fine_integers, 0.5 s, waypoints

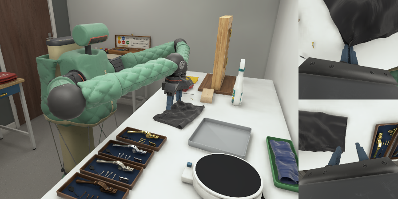R 655 -134 117, -7 -2 -100, 17 -99 1, 45. L 597 172 21, 0 0 -100, -67 -74 0, 3. Base. Camera 1004 -1059 558, -41 83 -39, 90 45 0
65494,-13352,11707,31121,2654,-1064,4487,59739,17223,2149,29297,-11286,64,279,0,0,0

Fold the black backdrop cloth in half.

65463,-13389,11737,31126,2655,-1064,4487,59792,17169,2230,29326,-11247,95,2179,-6,6,0
